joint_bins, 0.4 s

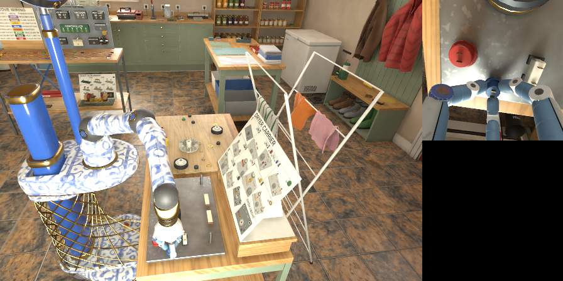R joints 34 62 -50 64 46 73 -61, 379 -500 35, 0 1 -100, 94 -33 0, 19, tips 0 -17 144, 15 9 145, -14 9 144. Torso joints 527. Base. Camera 410 -1040 837, 14 82 -56, 99 -15 4

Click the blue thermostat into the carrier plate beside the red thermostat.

117 115 118 134 125 139 124 39 128 126 128 129 128 127 126 130 128 129 128 128 128
